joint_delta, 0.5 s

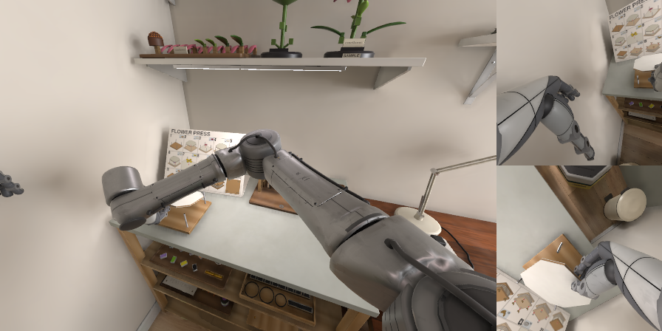R joints 91 26 -87 98 64 -85 -55, 697 11 118, 82 -40 -42, -32 29 -90, 1, tips 17 41 134, 25 58 135, 6 59 135, -11 47 60. L joints 95 85 -73 104 -94 72 -137, 602 300 305, 0 0 -100, -100 0 0, 104, tips 9 10 133, 25 -112 135, 6 -113 135, -11 -113 131. Torso joints 686. Base. Head -27 30. Camera 137 -38 559, 77 -39 -51, -45 -89 0

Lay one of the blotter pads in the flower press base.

R470470452486432505528499t500515495i498494498m500496498r500500500 B500500500
